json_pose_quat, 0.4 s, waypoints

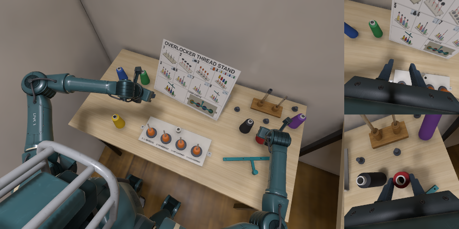R 644 -425 88, 47 -1 -88, 0 -100 0, 42. L 531 144 217, 50 0 -87, 1 -100 0, 43. Base. Camera 181 -207 963, 37 24 -90, 46 -88 -5
{"right": {"position": [0.644, -0.425, 0.088], "rotation": [0.002, 0.971, -0.001, 0.240], "gripper": 0.042}, "left": {"position": [0.531, 0.144, 0.217], "rotation": [0.000, -0.966, -0.006, -0.260], "gripper": 0.043}, "base": [0.000, 0.000, 0.000]}

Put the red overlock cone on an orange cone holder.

{"right": {"position": [0.628, -0.411, 0.115], "rotation": [0.002, 0.971, -0.002, 0.239], "gripper": 0.032}}
